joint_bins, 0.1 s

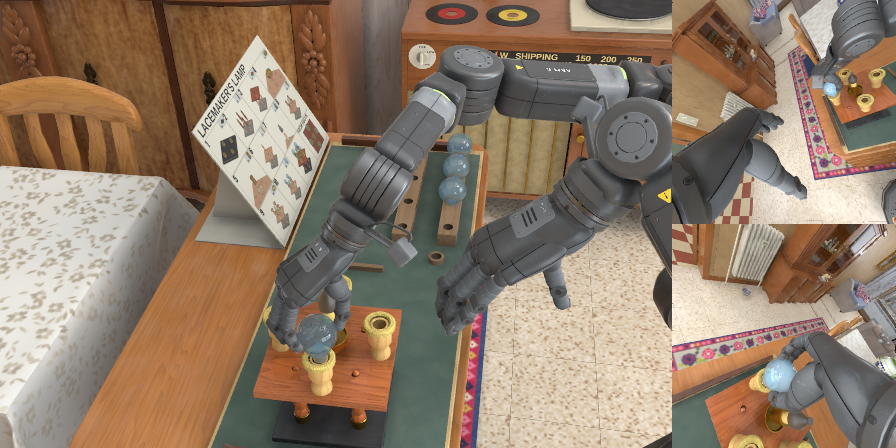R joints 100 4 -93 66 75 -65 45, 584 89 250, 0 -1 -100, 92 38 0, 47, tips 14 13 124, 24 75 125, 7 76 125, -10 43 56, -22 42 51. L joints 116 59 -67 117 90 -104 57, 379 246 432, 0 0 -100, -100 0 0, 96, tips 15 12 123, 21 -106 124, 4 -106 125, -13 -107 122, -28 -104 102. Torso joints 364. Base. Camera 545 818 994, 0 -79 -61, -100 4 -6

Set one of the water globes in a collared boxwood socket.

127 128 128 129 127 129 129 86 128 128 128 128 128 128 128 128 128 128 128 128 128 128 128 128 128 128 128 128 128 128 255 128 128 128 128 128 128 128 128 128 128 128 128 128 128 128 128 128 128 128
